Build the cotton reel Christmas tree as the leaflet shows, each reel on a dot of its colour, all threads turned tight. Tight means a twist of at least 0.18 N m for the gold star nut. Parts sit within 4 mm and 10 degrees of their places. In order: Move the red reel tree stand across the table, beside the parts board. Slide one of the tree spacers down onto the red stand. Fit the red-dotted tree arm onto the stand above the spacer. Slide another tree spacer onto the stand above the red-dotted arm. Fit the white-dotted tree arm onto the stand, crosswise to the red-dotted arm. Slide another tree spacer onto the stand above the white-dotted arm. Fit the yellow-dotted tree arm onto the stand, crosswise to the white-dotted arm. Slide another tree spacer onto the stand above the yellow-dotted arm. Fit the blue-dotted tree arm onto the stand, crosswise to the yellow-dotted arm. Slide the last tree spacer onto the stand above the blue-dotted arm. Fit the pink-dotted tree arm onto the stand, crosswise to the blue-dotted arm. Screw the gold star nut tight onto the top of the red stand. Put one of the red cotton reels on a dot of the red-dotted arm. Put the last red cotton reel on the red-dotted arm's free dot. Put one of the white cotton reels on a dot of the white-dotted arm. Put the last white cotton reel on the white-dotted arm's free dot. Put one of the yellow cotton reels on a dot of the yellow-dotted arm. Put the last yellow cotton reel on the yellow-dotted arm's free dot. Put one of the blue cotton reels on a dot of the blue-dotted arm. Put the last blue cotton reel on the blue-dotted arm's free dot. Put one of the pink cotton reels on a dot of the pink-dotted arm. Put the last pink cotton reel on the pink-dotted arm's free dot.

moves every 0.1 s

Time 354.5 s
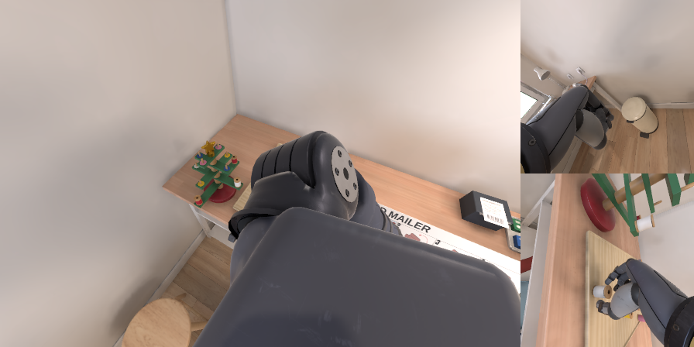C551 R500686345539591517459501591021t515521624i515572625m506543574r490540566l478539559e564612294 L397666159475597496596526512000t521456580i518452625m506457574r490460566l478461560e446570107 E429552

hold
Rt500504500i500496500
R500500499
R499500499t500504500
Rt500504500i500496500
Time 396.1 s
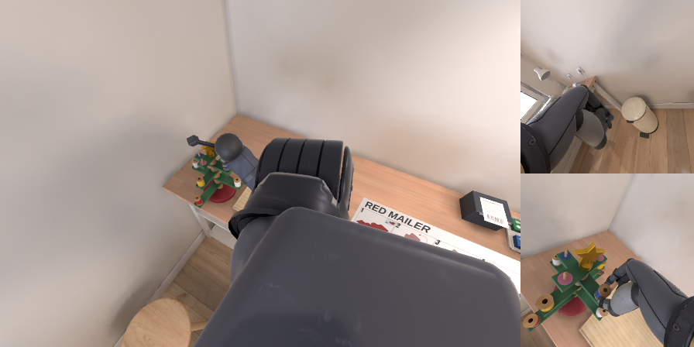C551 R465639374480598502510500600011t516528624i516563626m507545563r490543555l478542551e529629304 L397666159475597496596526512000t521456580i518452625m506457574r490460566l478461560e446570107 E429552

R500504500e504500500
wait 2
Rt501509498i501491498
Rt500502499i500497499
Rt500499500i500501500
Rt500498500i500502500
Rt500497500i500503500
Rt500496500i500505500m500500501
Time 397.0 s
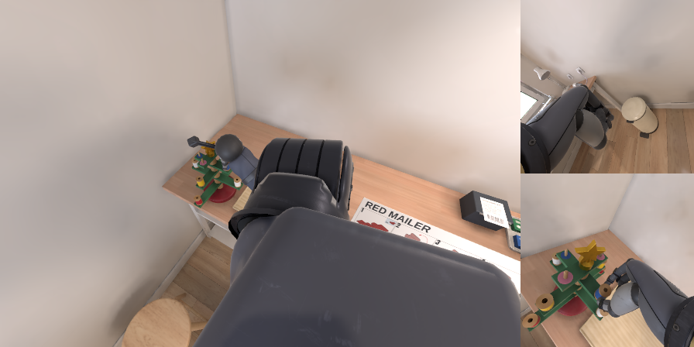C551 R465640374480598502510500600014t516526624i516566626m507545563r490543555l478542551e530629304 L397666159475597496596526512000t521456580i518452625m506457574r490460566l478461560e446569107 E429552

Rt500494500i500507500m500499505r500499502l500499501
Rt500496500i500505500m500498507r500498506l500498503
Rt499498500m500498508r500498505l501498506
Rm499500506r500498507l501499504
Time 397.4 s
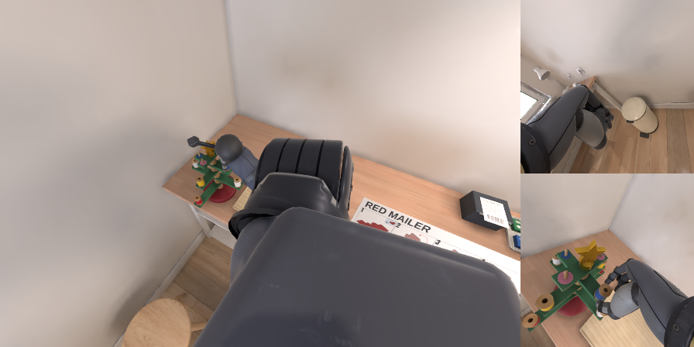C551 R465640374480598502510500600021t516521624i515572626m507543569r490541560l478540554e530629304 L397666159475597496596526512000t521456580i518452625m506457574r490460566l478461560e446569107 E429552

R500498500m499501504l501498503
R500492500m500501503r500499504l501499503
R501487500
R504486502m500500501l500500502
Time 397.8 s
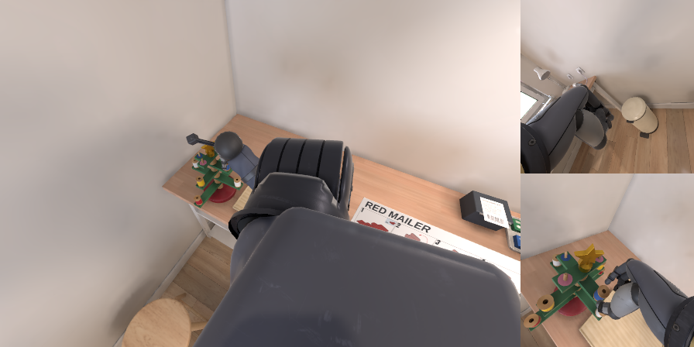C551 R465637374480598502510500600022t515521624i516573626m506544574r490540565l479539558e530628306 L397666159475597496596526512000t521456580i518452625m506457574r490460566l478461560e446569107 E429552

R510489504500499500500
R525496508500497500500l500500501
R541504513500496500500
R551509517500495501500
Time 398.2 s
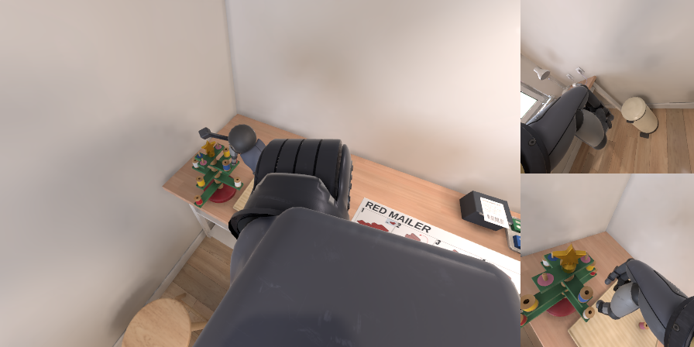C551 R476635377480598501506500600022t515521624i516573626m506544574r490540566l479539559e538626305 L397666159475597496596525511000t521456580i518452625m506457574r490460566l478461560e446569107 E429552

R557512518500495501500
R558513519500495500500
R558514519500494500500e538480488
R558515519500494500500e535478490
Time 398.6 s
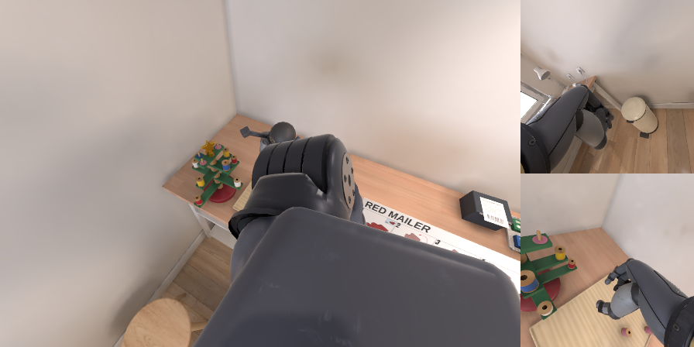C551 R497640385479598499498501600022t515521624i516573626m506544574r490540566l479539559e555619299 L397666159475597496596526512000t521456580i518452625m506457574r490460566l478461560e446569107 E429552

R557516519501494500500
R556518519501493500500
R554522520500492500500
R551528520500491500500
